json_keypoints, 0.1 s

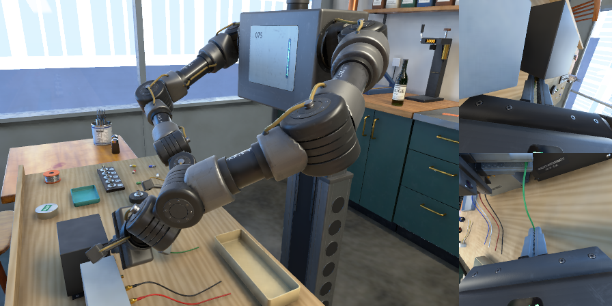R 531 153 25, 51 55 -66, 31 -83 -46, 1. L 639 154 73, 18 -76 -62, -3 -63 77, 7. Base. Camera 758 802 512, -49 -80 -34, -86 52 2
{"right": {"points": [469.9, 86.6, 104.9, 527.5, 161.5, 30.1, 533.9, 143.9, 20.5]}, "left": {"points": [617.1, 245.9, 147.1, 638.6, 145.6, 83.3, 639.5, 163.0, 62.2]}, "base": [0.0, 0.0, 0.000]}

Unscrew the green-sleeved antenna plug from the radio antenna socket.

{"right": {"points": [469.1, 86.3, 105.2, 527.0, 160.8, 30.3, 533.1, 144.1, 21.1]}, "left": {"points": [615.2, 231.7, 158.9, 635.6, 136.3, 86.0, 637.2, 167.8, 57.6]}, "base": [0.1, 0.0, -0.001]}
